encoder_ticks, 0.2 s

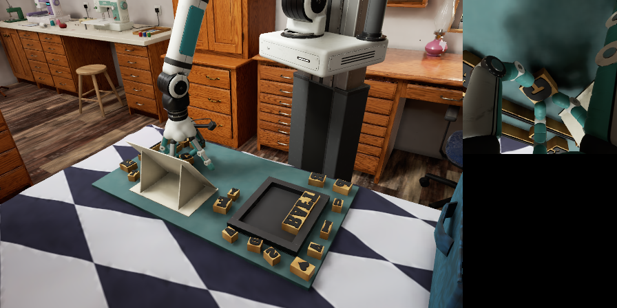R joints -5 52 105 -5 26 8, 545 29 29, -4 -4 -100, 100 2 -4, 36, tips 0 -26 134, 112 -37 130, 15 22 134, -15 21 134, -112 -36 130. Torso joints 742. Base. Camera 847 866 567, -42 -74 -52, -86 51 -4
1996,2635,3245,1987,2340,2139,36,0,-26,134,112,-37,130,15,22,134,-15,21,134,-112,-36,130,742,0,0,2048

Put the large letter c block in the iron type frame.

1996,2636,3244,1987,2339,2139,21,0,-25,131,108,-36,134,14,19,131,-13,18,131,-108,-35,134,741,0,0,2048
